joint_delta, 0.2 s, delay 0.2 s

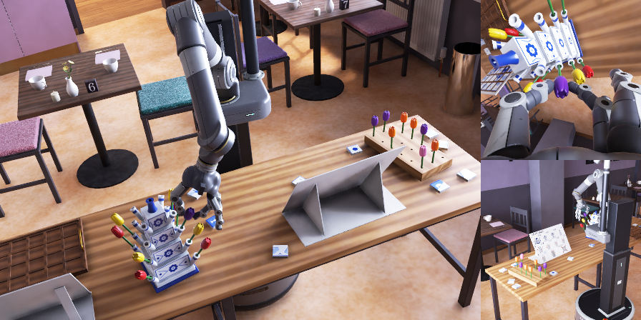R joints 26 33 23 100 -64 66 -77, 605 -194 287, -1 -42 -91, 15 90 -42, 22, tips 0 -24 176, 30 97 176, 0 22 177, -30 95 176. Torso joints 816. Base. Camera 1730 -144 1296, -79 9 -60, 19 98 -10

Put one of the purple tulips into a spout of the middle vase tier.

R500501499500500498502503t500497500i500500500m500502500r500500500 B500500500
